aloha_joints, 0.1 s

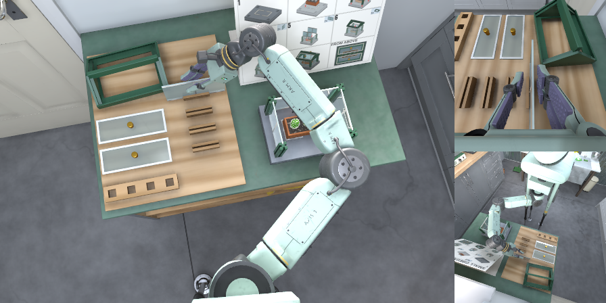R joints 52 95 -81 87 -46 77 -63, 763 89 107, -9 70 -71, 99 12 0, 24. Torso joints 584. Base. Camera 354 26 1035, 22 -2 -98, -7 -100 1
[0.906, 1.660, -1.414, 1.511, -0.798, 1.349, -1.094, 0.20, 0.584, 0.000, 0.000, 0.000]

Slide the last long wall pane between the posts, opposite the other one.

[0.909, 1.649, -1.423, 1.517, -0.808, 1.340, -1.099, 0.20, 0.584, 0.000, 0.000, 0.000]
